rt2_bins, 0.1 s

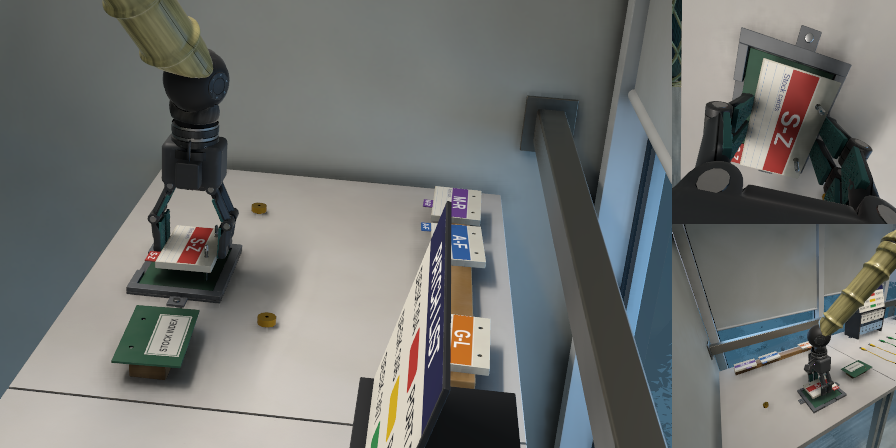R 550 -98 50, 0 -1 -100, 99 -10 0, 76. Base. Camera 699 -1526 698, 3 92 -39, 100 -1 6

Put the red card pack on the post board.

0 128 128 126 128 128 128 97 128 128 128
